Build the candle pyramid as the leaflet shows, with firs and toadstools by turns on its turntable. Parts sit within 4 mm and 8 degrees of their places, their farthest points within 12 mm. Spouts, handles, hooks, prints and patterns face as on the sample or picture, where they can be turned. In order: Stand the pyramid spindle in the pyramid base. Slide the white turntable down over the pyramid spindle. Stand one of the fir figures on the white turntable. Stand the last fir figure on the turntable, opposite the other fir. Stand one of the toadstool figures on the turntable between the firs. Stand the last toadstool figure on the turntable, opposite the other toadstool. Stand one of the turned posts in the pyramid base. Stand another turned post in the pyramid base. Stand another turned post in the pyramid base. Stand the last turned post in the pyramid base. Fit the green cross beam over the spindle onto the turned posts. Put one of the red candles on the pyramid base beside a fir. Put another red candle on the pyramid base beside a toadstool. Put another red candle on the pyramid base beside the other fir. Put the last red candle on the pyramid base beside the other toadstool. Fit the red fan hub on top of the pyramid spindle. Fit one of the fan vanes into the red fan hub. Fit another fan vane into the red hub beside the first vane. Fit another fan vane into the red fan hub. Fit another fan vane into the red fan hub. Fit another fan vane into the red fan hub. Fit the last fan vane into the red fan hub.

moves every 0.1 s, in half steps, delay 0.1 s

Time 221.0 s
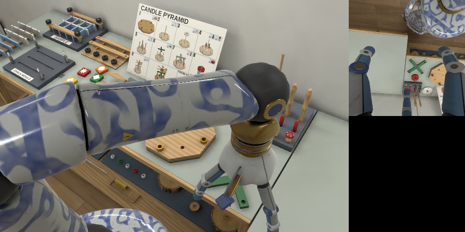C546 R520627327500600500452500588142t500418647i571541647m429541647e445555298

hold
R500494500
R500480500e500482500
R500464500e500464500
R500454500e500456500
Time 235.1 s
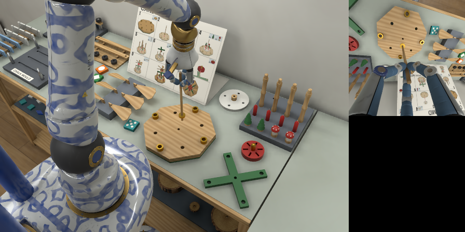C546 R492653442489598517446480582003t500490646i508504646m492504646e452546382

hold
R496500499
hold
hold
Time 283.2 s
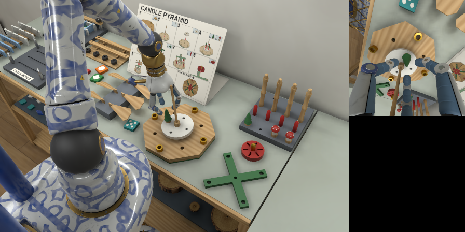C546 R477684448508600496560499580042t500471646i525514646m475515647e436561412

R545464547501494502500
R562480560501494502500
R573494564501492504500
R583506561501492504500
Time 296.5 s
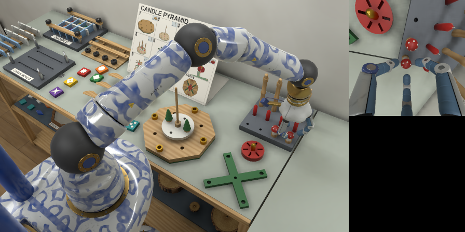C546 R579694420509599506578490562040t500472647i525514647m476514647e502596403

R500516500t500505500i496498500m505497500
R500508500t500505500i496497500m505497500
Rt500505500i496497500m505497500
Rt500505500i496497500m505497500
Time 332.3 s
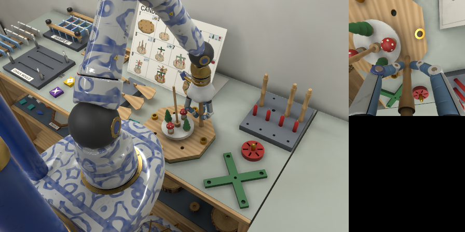C546 R507693444498600500599502514016t500485646i514508646m486508646e467563428

Rt500485501i512507501m487507501
Rt500482501i516509501m484510501
Rt500482500i517510500m483510500
Rt500483500i516509500m485509500
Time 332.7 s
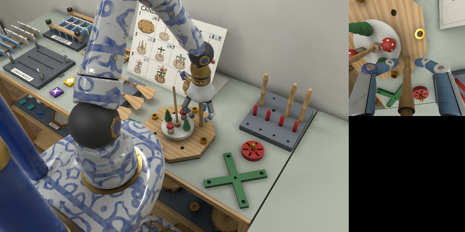C546 R507693444498600500599502514048t500468647i527516647m472516647e467563428

Ri510506500m491506500
hold
hold
R499492498m499500500
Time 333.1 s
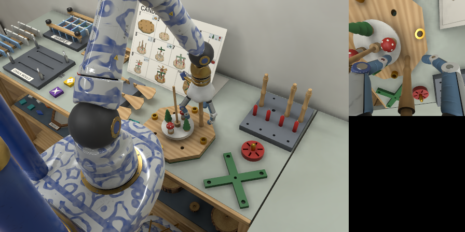C546 R507693444498600500599502514075t500454647i539523647m461523647e467563428

R499482498e484492497
R500466500
R501452502
R500436500
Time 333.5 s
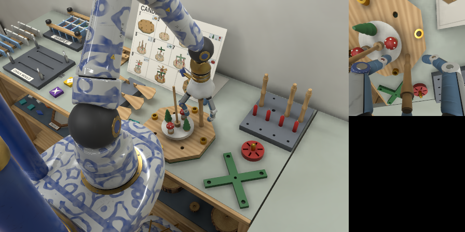C546 R507688444498600500599502514076t500454647i539523647m460523647e464561427

R500420500
R501414502
R504418501
R515434501499498498500
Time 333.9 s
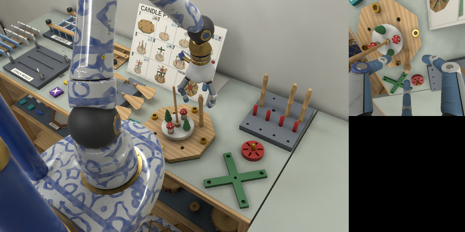C546 R507671444498600501599502514076t500454647i539523647m460523647e457552419

R532452500499494498500
R559472500500494500500
R584488499502492499500
R599498500503492497500
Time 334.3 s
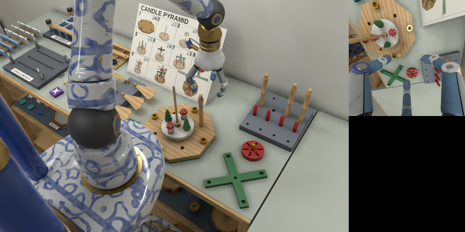C546 R516661444499600501598501517076t500454647i539523647m460523647e458549415

R604504498503492497500
R606506498503490497500e565540526
R608506497503490497500
R609506499503492495500
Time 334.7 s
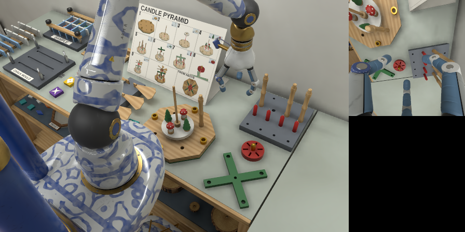C546 R539662443500600503597499524076t500454647i539523647m460523647e471557420

R608506497503492495500
R606506498503490497500
R607506500505490496500
R609508499505492494500
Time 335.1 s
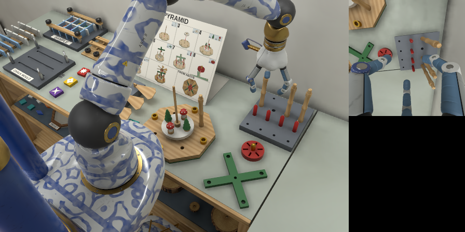C546 R563663443501600504595497531076t500454647i539523647m460523647e487568421

R609506499505492494500
R602506499503492495500
R592504500503492495500
R571504500503494497500
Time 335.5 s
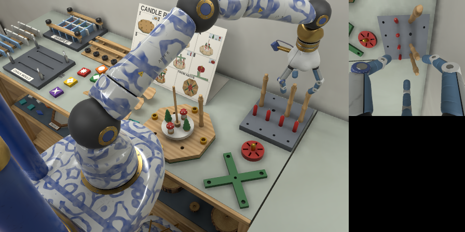C546 R585664442504600505593495537076t500454647i539523647m460523647e505583418

R548504499503496497500
R530502501
hold
hold
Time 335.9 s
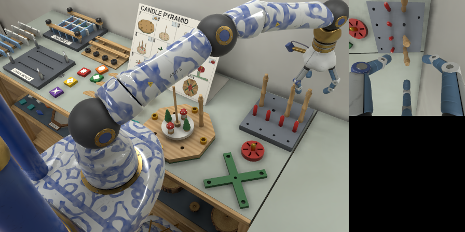C546 R595665442505600506592493539076t500454647i539523647m460523647e515597412

hold
hold
hold
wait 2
R502510499t500506500i495497500m505497500
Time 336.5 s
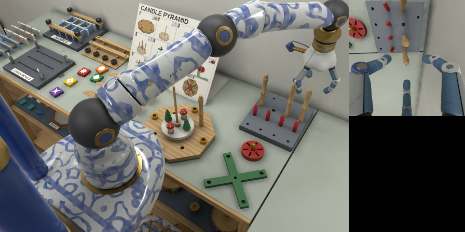C546 R595665442505600507592493539076t500454647i539523647m460523647e515597412

R502524499t500512500i490494500m510495500
R500544500t500512500i489494500m510494500
R498560501t500513500i489494500m511494500
R500570500t500513500i489493500m511494500
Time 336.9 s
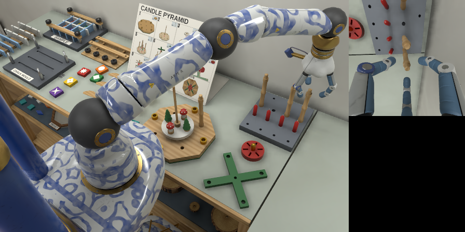C546 R595672442505600507592493539054t500465647i530518647m469518647e515599412

R500576500t500513500i489493500m511494500
R500566500t500513500i489493500m511494500
R500554500t500507500i489494500m511493500
R499538498t500507499i494497499m505497499
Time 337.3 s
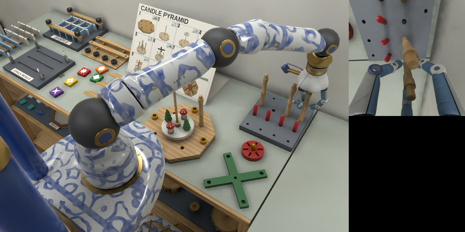C546 R595687442505600506592493539024t500482647i518510647m482511647e517606413

R500526500i495497499m505497499
Rt500504498i496498497m504498498
R500504500t500506497i491495495m508495496
Rt500508496i488493493m511494494
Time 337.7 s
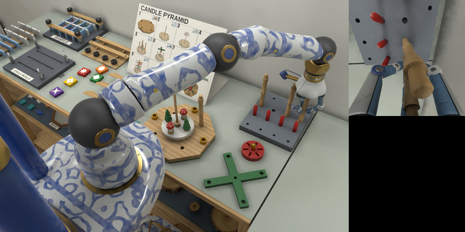C546 R595692442505600506592493539014t500486646i513507647m486508646e517610413

Ri489494495
Ri490495495
hold
hold
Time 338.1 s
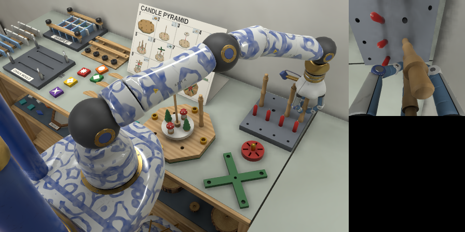C546 R595692442505600507592493539011t500487646i511506646m487507646e517610413

R500486500
R500474500
R500460500
R500446500500498500500
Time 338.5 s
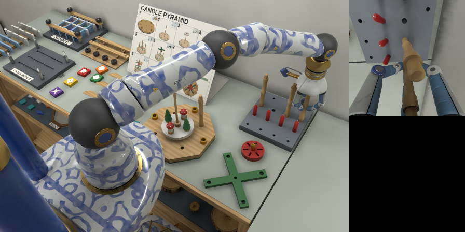C546 R595688442505600507592492539011t500487646i511506646m487507646e517608413

R498424501500496500500e486460502
R494408500500496500500e485452505
R489400504500496500500
R484396503500496500500
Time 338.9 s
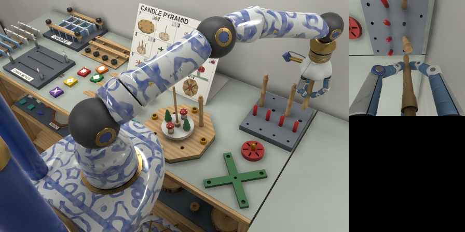C546 R594671443506600507591492542011t500487646i511506646m487507646e515599414

R476396503500494500500
R466400506
R452408509499494503500
R440418511498494501500
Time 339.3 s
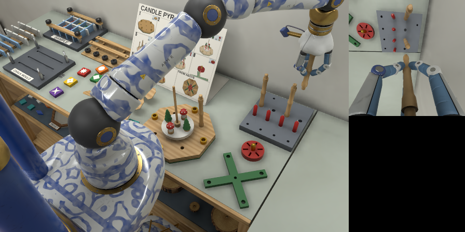C546 R588649444506600508589491544011t500487646i511506646m487507646e509585414

R426438513498496501500
R416458514498496501500
R409480516499496503500
R400498517499496503500e418444507
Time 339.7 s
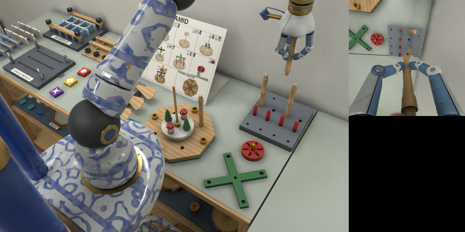C546 R572637446506600508587491548011t500487646i511506646m487507646e494568415

R399516518498494501500i490496495
R399528518
R402538516501496502500
R404544516499494503500
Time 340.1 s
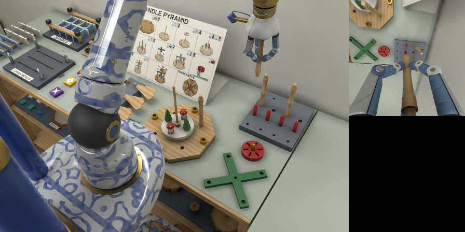C546 R550641450505600508586492551011t500487646i511507646m487507646e477556416

R406548515498494501500
R409550516
R410552514500496500500
R410552514501494502500
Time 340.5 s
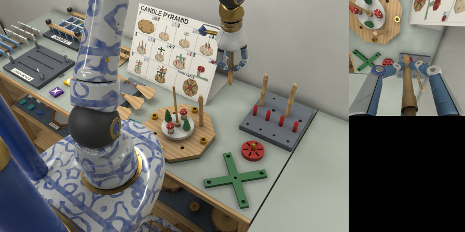C546 R529652454505600508584492554011t500487646i511507646m487507646e466551414

R408552515499494503500
R408552515498496501500
R410552514500496500500e462502514
R410552514501496502500
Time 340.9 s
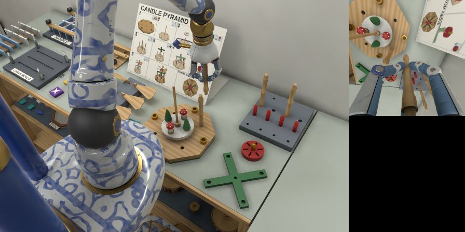C546 R512663457504600507582492557011t500487646i511507646m487507646e458550415

R410552514501494502500
R412552513500494500500
R422550512500496500500
R438548509
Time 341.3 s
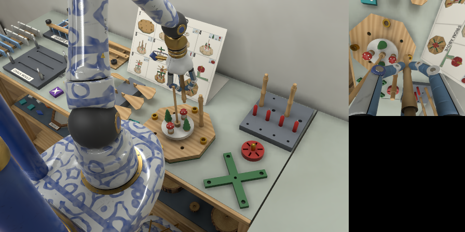C546 R490676460504600508579492560011t500487646i511507646m487507646e451551419

R462542506501498502500
R482530502
R496516499
R500504500
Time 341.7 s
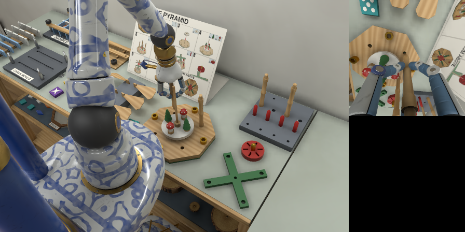C546 R483684462503600508579493561011t500487646i511507646m487507646e450555423

Ri490497495m511496494
hold
hold
hold
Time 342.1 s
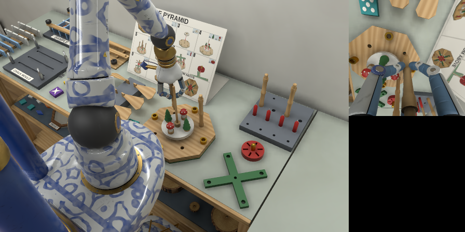C546 R483684462503600508579493561011t500487645i511507646m488508645e450555424

hold
R498510501496498501500
R498518501492498502500
R498520501
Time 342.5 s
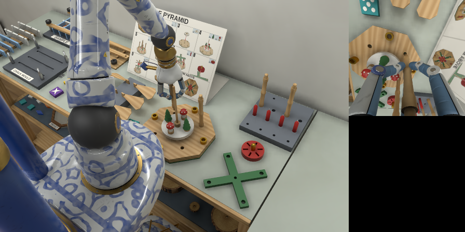C546 R483686462502600506578494562011t500488645i511507646m488508645e450556425

R499518498
R500516500
R500514500
R500508500
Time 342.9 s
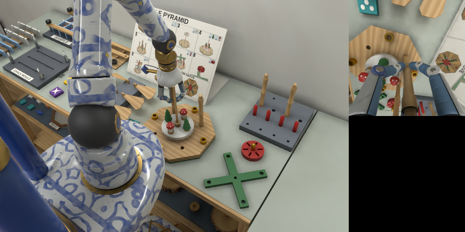C546 R483690462502600505578496562011t500488645i511507646m488508645e451559428

Ri490496495m509495496
hold
hold
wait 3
R504508499501500504500
